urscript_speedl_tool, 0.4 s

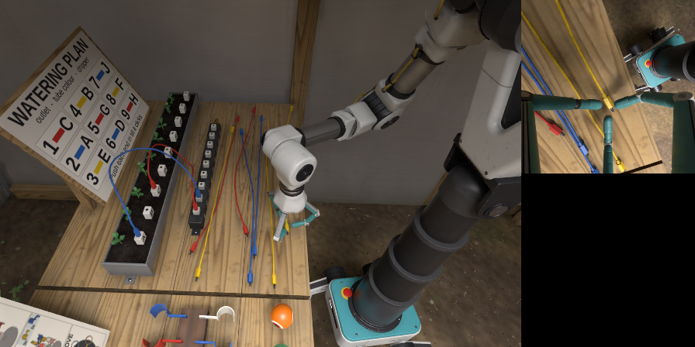R 79 785 461, 1 100 0, 56 0 -83, 23, tips 0 -18 167, 16 9 167, -15 9 167. Base. Camera 786, 0 76 66, 100 -1 0

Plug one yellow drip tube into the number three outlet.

speedl(in_tool([0.004, -0.011, 0.047, 0.01, -0.01, 0.06]), a=5)
rq_move(221)
set_thumb([0.000, 0.000, 0.000])
set_index([0.000, 0.000, 0.000])
set_middle([0.000, 0.000, 0.000])
set_base([0.000, 0.000, 0.000])
